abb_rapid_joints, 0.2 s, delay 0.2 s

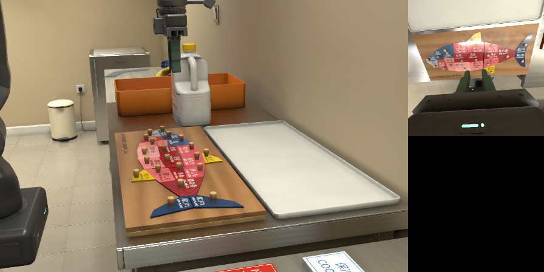R joints -10 19 73 0 87 8, 516 11 265, 1 0 -100, 2 -100 0, 27. Torso joints 450. Base. Camera 372 -1033 417, 19 94 -30, 98 -20 -2
MoveAbsJ [-9.6,18.9,73.4,0.0,87.3,8.4], vmax, fine, tool0;
g_MoveTo 27.4;
Set_torso [450.3];
Set_base [0.0,0.0,0.0];

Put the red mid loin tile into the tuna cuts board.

MoveAbsJ [-9.7,18.1,72.6,0.1,89.3,8.7], vmax, fine, tool0;
Set_base [0.0,0.1,0.0];
